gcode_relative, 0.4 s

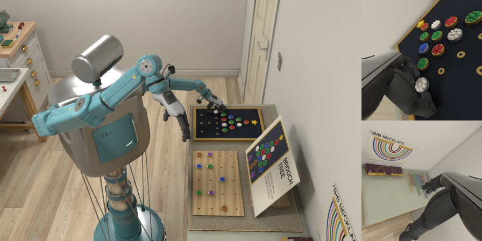R 505 56 621, 0 0 -100, 100 0 0, 96, tips 15 -12 123, 21 106 124, 4 106 125. L 14 710 22, 0 0 -100, -64 -77 0, 23, tips 17 -20 106, 17 -74 107, 6 -43 72. Base. Camera 1201 -436 1386, -61 45 -65, 61 79 -3

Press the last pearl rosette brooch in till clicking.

T2 G91 G1 X-11.2 Y-10.8 Z15.6 A0.0 B0.0 C0.0 S23.3
